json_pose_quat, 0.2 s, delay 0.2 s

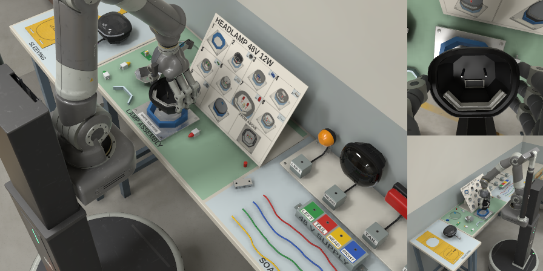R 399 69 129, -1 -1 -100, 8 -100 1, 129, tips 0 -79 176, 30 69 178, 0 73 178, -30 67 178. Camera -305 -864 1322, 43 47 -77, 75 -66 1
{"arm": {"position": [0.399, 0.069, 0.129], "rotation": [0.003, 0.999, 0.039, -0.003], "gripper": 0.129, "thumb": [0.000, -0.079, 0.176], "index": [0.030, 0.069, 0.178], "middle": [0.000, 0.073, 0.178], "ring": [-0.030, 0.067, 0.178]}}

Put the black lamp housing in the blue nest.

{"arm": {"position": [0.401, 0.089, 0.115], "rotation": [0.001, 0.999, -0.036, -0.001], "gripper": 0.114, "thumb": [0.000, -0.062, 0.179], "index": [0.030, 0.060, 0.179], "middle": [0.000, 0.061, 0.179], "ring": [-0.030, 0.061, 0.179]}}
